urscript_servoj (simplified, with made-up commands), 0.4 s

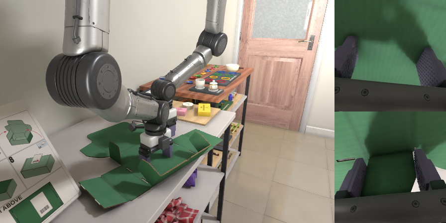R joints 12 23 -88 90 14 -68 -1, 155 -65 33, 0 0 -100, 99 -11 0, 67. L joints -11 23 -70 90 -3 -65 68, 65 83 15, 0 0 -100, -9 -100 0, 90. Torso joints 728. Base. Camera -389 576 457, 59 -72 -37, -78 -63 -1
right: servoj([0.2077, 0.4017, -1.5432, 1.5690, 0.2382, -1.1866, -0.0117])
right: rq_move(74)
left: servoj([-0.1905, 0.3971, -1.2193, 1.5698, -0.0513, -1.1340, 1.1787])
left: rq_move(12)
set_torso([0.728])
set_base([0.000, 0.000, 0.0000])

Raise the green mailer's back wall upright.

right: servoj([0.2071, 0.4014, -1.5413, 1.5619, 0.2400, -1.1788, -0.0131])
left: servoj([-0.1863, 0.3915, -1.2184, 1.5447, -0.0505, -1.1146, 1.1782])
set_base([0.000, 0.000, 0.0001])
